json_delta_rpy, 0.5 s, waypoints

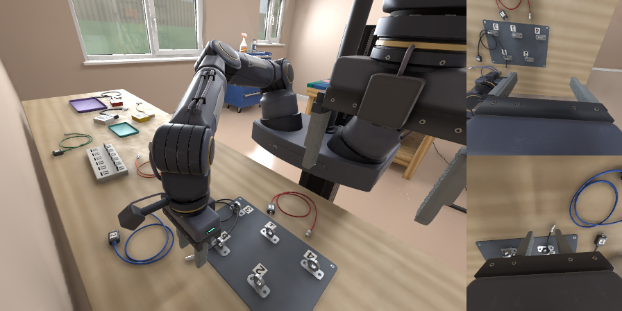R 620 56 60, 0 0 -100, 1 -100 0, 44. L 514 249 292, 0 0 -100, 0 100 0, 110. Base. Camera 751 281 426, -61 -60 -51, -72 69 5

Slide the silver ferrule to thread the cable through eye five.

{"right": {"position": {"x": -46.7, "y": -25.1, "z": 79.3}, "rotation": {"roll": 0.0, "pitch": 0.2, "yaw": 0.0}, "grip": 0.64}, "left": {"position": {"x": -0.1, "y": -0.4, "z": 0.1}, "rotation": {"roll": 0.1, "pitch": -0.1, "yaw": 0.0}}, "base": {"forward": 0.1, "left": 0.1, "turn_left": 0.0}}
